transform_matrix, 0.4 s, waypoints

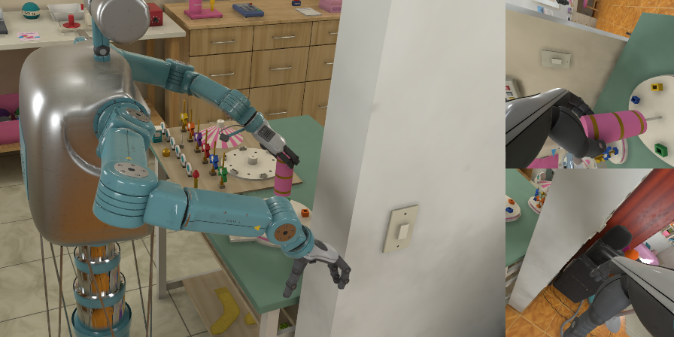R 347 -570 265, 0 0 -100, 100 0 0, 96, tips 15 -12 123, 21 106 124, 4 106 125. L 546 -18 232, 60 19 -78, -32 95 -2, 45, tips 14 -16 124, 21 -76 125, 4 -76 125. Base. Camera -193 -1385 1084, 37 79 -50, 92 -39 7
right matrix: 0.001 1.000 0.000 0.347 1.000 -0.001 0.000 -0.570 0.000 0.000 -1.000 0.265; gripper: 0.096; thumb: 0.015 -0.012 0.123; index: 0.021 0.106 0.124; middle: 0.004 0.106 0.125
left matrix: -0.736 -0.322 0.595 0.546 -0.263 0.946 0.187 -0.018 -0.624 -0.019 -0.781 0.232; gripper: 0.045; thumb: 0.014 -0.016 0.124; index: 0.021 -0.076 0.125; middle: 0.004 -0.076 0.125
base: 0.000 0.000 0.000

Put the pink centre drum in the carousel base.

left matrix: -0.736 -0.321 0.596 0.545 -0.263 0.947 0.185 -0.018 -0.624 -0.020 -0.781 0.166; gripper: 0.029; thumb: 0.016 -0.037 0.120; index: 0.020 -0.063 0.123; middle: 0.004 -0.068 0.123
